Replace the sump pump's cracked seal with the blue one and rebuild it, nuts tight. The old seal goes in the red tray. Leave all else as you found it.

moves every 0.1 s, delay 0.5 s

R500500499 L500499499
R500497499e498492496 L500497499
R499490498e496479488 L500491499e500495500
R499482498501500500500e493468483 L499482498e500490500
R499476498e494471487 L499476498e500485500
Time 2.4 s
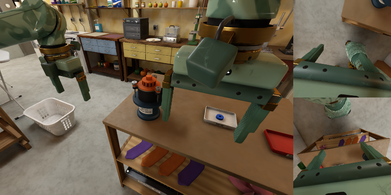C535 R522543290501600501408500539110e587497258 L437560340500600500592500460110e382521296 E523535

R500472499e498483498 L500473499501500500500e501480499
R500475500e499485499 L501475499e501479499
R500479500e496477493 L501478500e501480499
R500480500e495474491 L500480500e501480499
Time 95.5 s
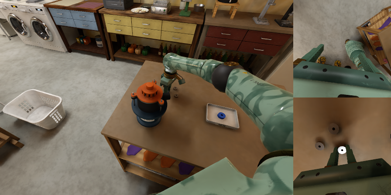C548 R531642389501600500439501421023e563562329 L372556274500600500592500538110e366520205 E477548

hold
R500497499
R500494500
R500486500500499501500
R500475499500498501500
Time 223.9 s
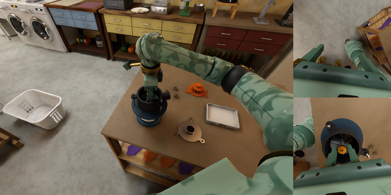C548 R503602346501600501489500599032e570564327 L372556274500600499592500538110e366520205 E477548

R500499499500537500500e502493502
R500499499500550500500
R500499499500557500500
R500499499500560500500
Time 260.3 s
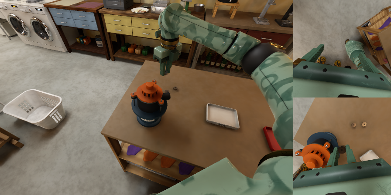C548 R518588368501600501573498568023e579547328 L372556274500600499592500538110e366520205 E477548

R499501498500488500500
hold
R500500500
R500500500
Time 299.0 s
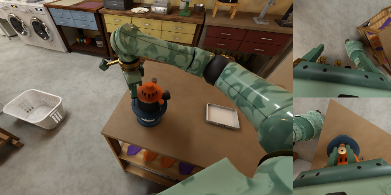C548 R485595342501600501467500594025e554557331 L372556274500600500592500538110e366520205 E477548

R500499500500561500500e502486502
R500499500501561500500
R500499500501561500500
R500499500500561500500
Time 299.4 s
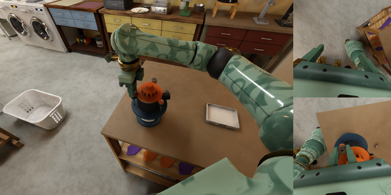C548 R485595342501600500534499594025e556551332 L372556274500600499592500538110e366520205 E477548

R500499500500561499500
R500499500500561499500
R500499500500561499500
R500499500500561499500
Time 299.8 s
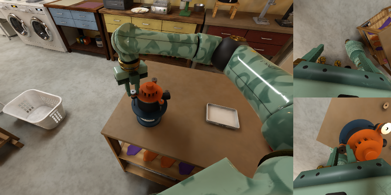C548 R485595342501600500595499532025e557544333 L372556274500600499592500538110e366520205 E477548

R500499500500561499500
R500499500500561500500
R500499499500561500500
R500499499500561500500
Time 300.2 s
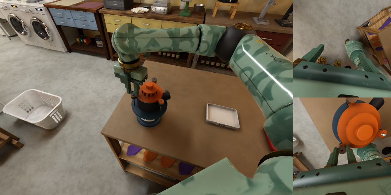C548 R485595342501600501584500446025e557537333 L372555274500600500592500538110e366520205 E477548

R500499499500560500500
R500499499500561500500
R500499499500561500500
R500499499500560500500
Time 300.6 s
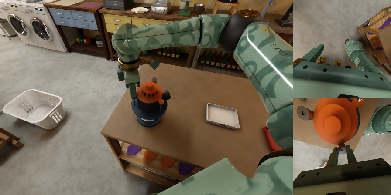C548 R485595342501600501510501401025e556529333 L372556274500600499592500538110e366520205 E477548

R500499499500555500500
R500498499500546500510
R500498499500527500500
R500499500500510500500
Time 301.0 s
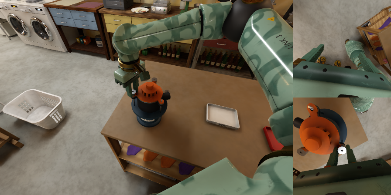C548 R485595342501600501429501430025e555522331 L372556274500600499592500538110e366520205 E477548

hold
hold
hold
R500499499
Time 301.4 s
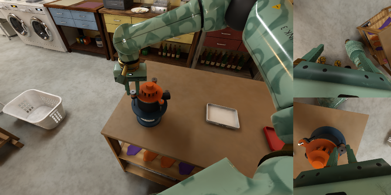C548 R485595342501600501400501502035e553515330 L372556274500600499592500538110e366520205 E477548

hold
hold
R500500500500481500500
R500500500500461500500
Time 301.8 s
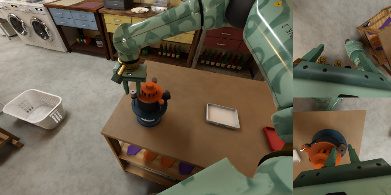C548 R485595342501600500401501511035e552515330 L372556274500600499592500538110e366520205 E477548

R501500500500449500500
R501500500500443500500
R501500499500440500500
R501500499500439500500
R501499500500439500500
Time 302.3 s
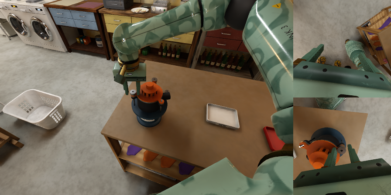C548 R485595342501600500400501492035e553516330 L372556274500600500592500538110e366520205 E477548

R500499500500439500500
R500500500500439500500
R500500500500439500500
R501500500500439500500
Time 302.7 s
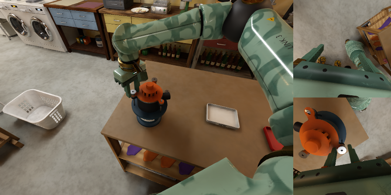C548 R485595342501600500439501421035e555523332 L372556274500600499592500538110e366520205 E477548

R501500499500439500500
R500500499500439500500
R500500500500439501500
R500500500500439501500
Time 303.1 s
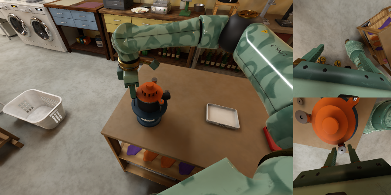C548 R485595342501600500525500403035e557531333 L372556274500600500592500538110e366520205 E477548

R501500500500440500500
R500499499500439500500
R500499499500439500500
R500500499500439500500
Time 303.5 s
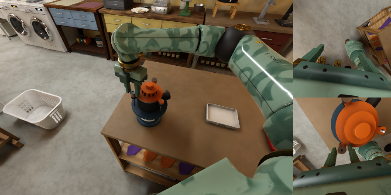C548 R485595342501600500591499459035e557538333 L372556274500600500592500538110e366520205 E477548

R501500500500439500500
R500500500500439500500
R500500499500440501500
R500500499500445500500
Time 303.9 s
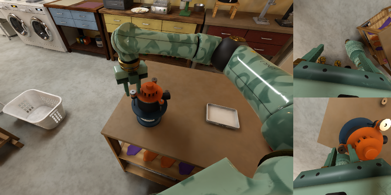C548 R485595342501600500589499546035e557545333 L372556274500600499592500538110e366520205 E477548

R501500500500454500477
R500500500500473500500
hold
R500500499500499500500
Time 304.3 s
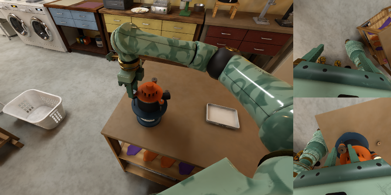C548 R485595342501600500520499598035e556552332 L372556274500600499592500538110e366520205 E477548

R500500499500503500500
R500500499500519500500
R500500499500537500500
R500500499500550500500
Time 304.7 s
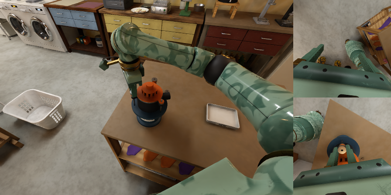C548 R485595342501600501466500594024e555557331 L372556274500600499592500538110e366520205 E477548

R500500500500557500500
R500500500500561500500
R500500500500561500500
R500500500500561500500
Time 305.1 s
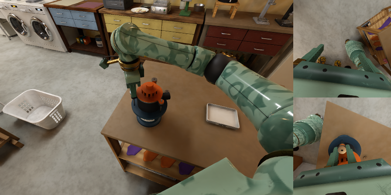C548 R485595342501600501484500599024e555556331 L372556274500600499592500538110e366520205 E477548

R500499500500561500500
R500499500500561499500
R500499500500561499500
R500499500500561500500e500487500
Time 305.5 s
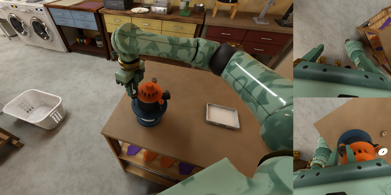C548 R485595342501600500563499578024e556549332 L372556274500600500592500538110e366520205 E477548

R500499500500561500500
R500499500500561499500
R500499500500561499500
R500499500500561500500
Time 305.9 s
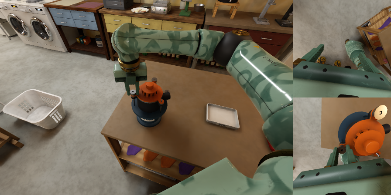C548 R485595342501600500600499500024e557541333 L372556274500600499592500538110e366520205 E477548

R501499500500561500500
R501499500500561500500
R500499499500561499500
R500499499500561499500
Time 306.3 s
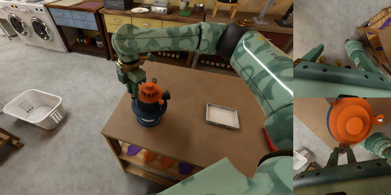C548 R485595342501600501562500421024e557536333 L372556274500600499592500538110e366520205 E477548

R500499499500561500500
R500499499500560500500
R500499499500560500500
R500499499500555500500
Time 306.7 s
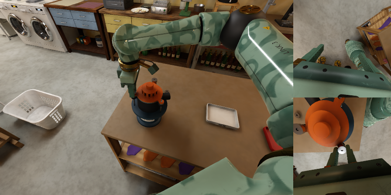C548 R485595342501600501477501403024e556528333 L372556274500600499592500538110e366520205 E477548

R500499499500546500510
R500499499500527500500
R500499499500510500500
hold
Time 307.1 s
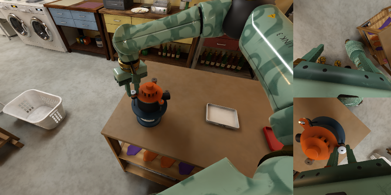C548 R485596342501600500415501448024e554521331 L372556274500600499592500538110e366520205 E477548

hold
hold
R500499500
hold
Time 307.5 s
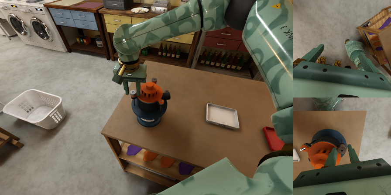C548 R485595342501600500401501511034e553516330 L372556274500600499592500538110e366520205 E477548

hold
R501500499500481500500
R501500499500461500500
R500500500500448500500
R500499500500443500500
R501500500500440500500
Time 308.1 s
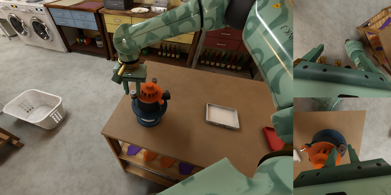C548 R485595342501600500401501511034e553515330 L372556274500600499592500538110e366520205 E477548

R501500500500439500500
R501500500500439500500
R500500500500439500500
R500500499500439500500
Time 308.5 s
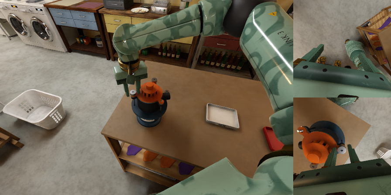C548 R485595342501600500411501454034e554520331 L372556274500600499592500538110e366520205 E477548

R500500499500439500500
R501500499500439500500e501514501
R501500500500439500500
R500500500500439501500
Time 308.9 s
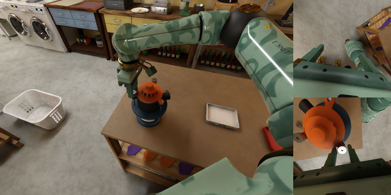C548 R485595342501600500480500402034e556528332 L372556274500600500592500538110e366520205 E477548

R500499500500439501500
R501500499500439500500
R501500499500439500500
R500500499500439500500
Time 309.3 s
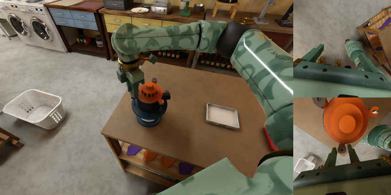C548 R485595342501600500564499423034e557534333 L372556274500600499592500538110e366520205 E477548

R500500500500439500500
R500500500500440500500
R500500500500439500500
R500500499500439500500
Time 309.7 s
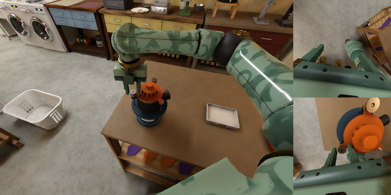C548 R485595342501600500600499503034e557541333 L372556274500600500592500538110e366520205 E477548

R500500499500440500500
R500499499500446500500
R501499500499454500478
R501500500499472500500
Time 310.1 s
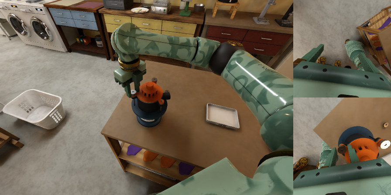C548 R485595342501600500560499580034e556548332 L372556274500600499592500538110e366520205 E477548

hold
hold
R500500499500503500500
R500500499500518500500
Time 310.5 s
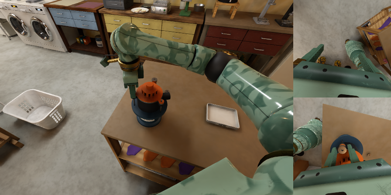C548 R485595342501600501482500598034e555555331 L372556274500600499592500538110e366520205 E477548

R500500500500536500500
R500500500500549500500
R500500500501556500500
R500500500500559500500
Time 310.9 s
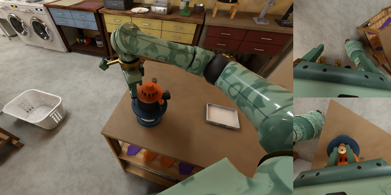C548 R485595342501600500466500594024e555556331 L372556274500600499592500538110e366520205 E477548

R500500500500559500500e502486502
R500500500500559499500
R500500500500559499500
R500500500500560500500
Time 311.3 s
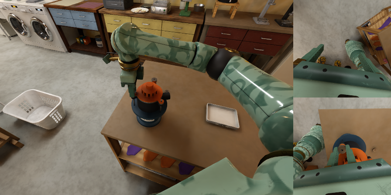C548 R485595342501600500511500599023e556552332 L372556274500600500592500538110e366520205 E477548

R500500500500560500500
R500500500500559500500
R500500500500559499500
R500500500500559499500
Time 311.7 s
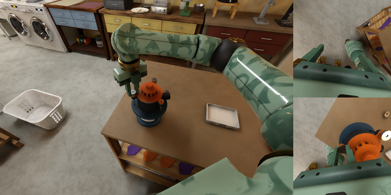C548 R485595342501600500583499556023e557546333 L372556274500600500592500538110e366520205 E477548

R500500500500560499500
R500500500500560499500
R500499500500560499500
R500499499500560500500
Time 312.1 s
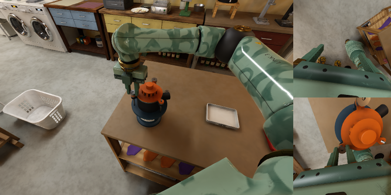C548 R485595342500600500593500463023e557539333 L372556274500600499592500538110e366520205 E477548

R500499499500560500500
R500499499500560500500
R500499499500560500500
R500499499500560500500
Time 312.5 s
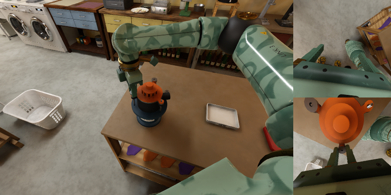C548 R485595342501600500531500405023e557532333 L372556274500600500592500538110e366520205 E477548

R500499499500559500500
R500499499500556500500
R500499499500550500500
R500498499500540500500
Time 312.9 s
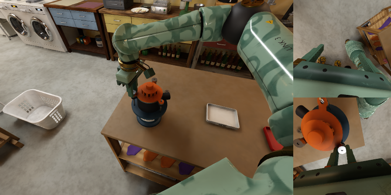C548 R485595342501600500447501415023e556525332 L372556274500600499592500538110e366520205 E477548

R499498500500531500500
R499497500500524500500
R500497500500519500500
R500497500500511500500
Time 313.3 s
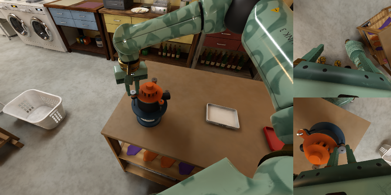C548 R485595342501600501402501480024e554518331 L372556274500600499592500538110e366520205 E477548

hold
R500497500500501500500
hold
R499497499500502500500
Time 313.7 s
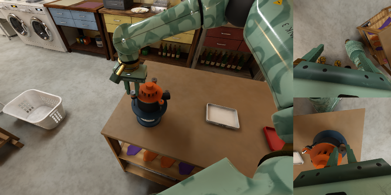C548 R485595342501600500402501521025e552514329 L372556274500600499592500538110e366520205 E477548

R499497499501508500500
R499497499501515500500
R499497499500520500500
R499497499500523500500
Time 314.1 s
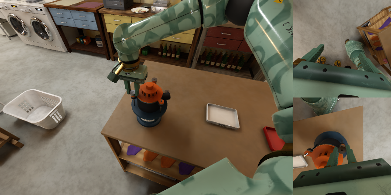C548 R486595342501600500404501528024e551513329 L372556274500600499592500538110e366520205 E477548

R500497500500522501500
R500498500500520501500
R500498500500513500500
hold
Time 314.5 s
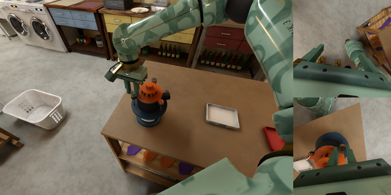C548 R485595342501600501409501542024e551512329 L372556274500600499592500538110e366520205 E477548

hold
R500498500500502500510
hold
R500499499
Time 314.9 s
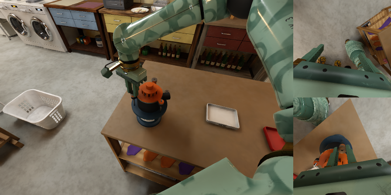C548 R485595342501600500423500563024e550509328 L372556274500600499592500538110e366520205 E477548

hold
hold
R500497499
R500492499
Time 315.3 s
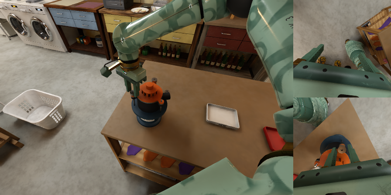C548 R485594342501600500425500567034e550509327 L372556274500600499592500538110e366520205 E477548

R501484500500496500500
R502477501500490500503
R505474504500479500500
R510475509500467500500
R517480516500457500500
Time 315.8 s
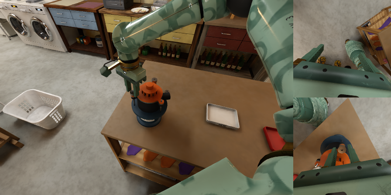C548 R485594342501600500426501567034e549508327 L372556274500600499592500538110e366520205 E477548

R523486523500451500500
R530493529500448500500
R534499534500447500500
R538506538500448500500
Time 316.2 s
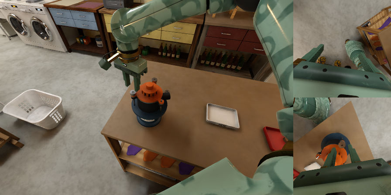C548 R486585343501600500416501554037e552506326 L372556274500600500592500538110e366520205 E477548

R539512539501449500500
R538520538501451500500
R537526537501452500500
R534533535501454500500
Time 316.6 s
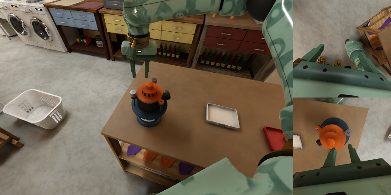C548 R495579352501600500401501489037e563512328 L372556274501600500592500538110e366520205 E477548

R530539532501456500500
R526545527501458500500e500529501
R521549523502460500500
R516553518502462500500
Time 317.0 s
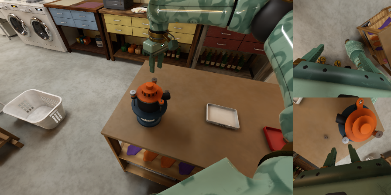C548 R511584368501600500435501424037e573524330 L372556274500600500592500538110e366520205 E477548

R511555513502464500500
R507551509502469500500
R503543505501476500500
R500529502501484500500
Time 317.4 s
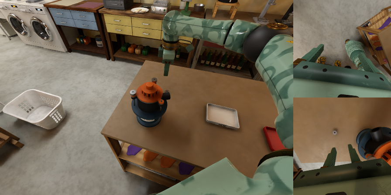C548 R524598381501600499487499401037e575538330 L372556274500600500592500538110e366520205 E477548

R498516501501491500500
hold
R499501500
R499500500
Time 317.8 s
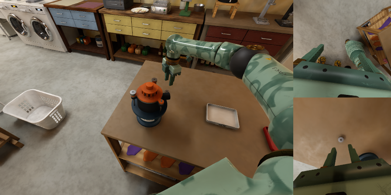C548 R531620387501600500540499409037e572551330 L372556274500600500592500538110e366520205 E477548

hold
hold
R500503499
R500507500
